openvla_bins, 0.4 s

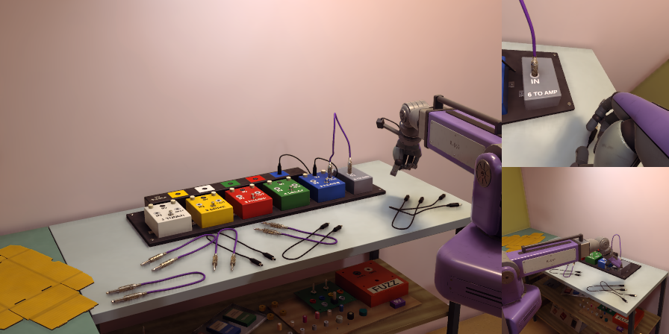R 422 26 1964, -24 95 21, 32 -13 94, 10, tips 17 28 104, 17 68 106, 6 36 87, -8 31 79, -18 32 70. Base. Camera 797, -2 -94 -34

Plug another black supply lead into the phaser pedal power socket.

141 136 130 129 184 148 25 128 128 128 128 128 128 128 128 128 128 128 128 128 128 128 128 128 128
